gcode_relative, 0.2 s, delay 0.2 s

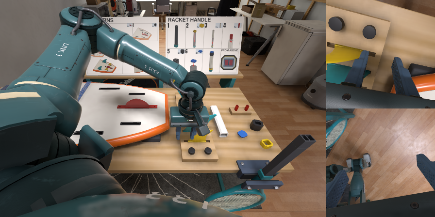R 424 -416 327, 0 0 -100, 0 -100 0, 110. L 377 183 94, 0 0 -100, -65 76 0, 38. Base. Head 39 43. Camera 94 52 505, 57 46 -68, 63 -78 0

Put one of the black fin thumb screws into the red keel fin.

T2 G91 G1 X0.1 Y-4.9 Z-11.3 A0.0 B0.0 C1.5 S38.4
